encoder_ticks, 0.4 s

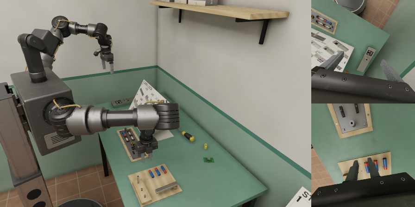R joints 100 44 -125 125 -63 -9 -90, 408 -305 69, 0 0 -100, 97 -24 0, 28. L joints 138 31 -134 93 -74 39 141, 537 335 364, 0 0 -100, 0 100 0, 110. Torso joints 742. Base. Camera -83 -1002 874, 54 69 -48, 79 -62 1
3190,2553,631,3473,1330,1945,1027,28,3619,2405,528,3102,1201,2490,3651,110,742,0,0,2048

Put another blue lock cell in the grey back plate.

3181,2661,648,3465,1298,1944,922,28,3619,2405,526,3100,1201,2490,3649,110,742,0,0,2048
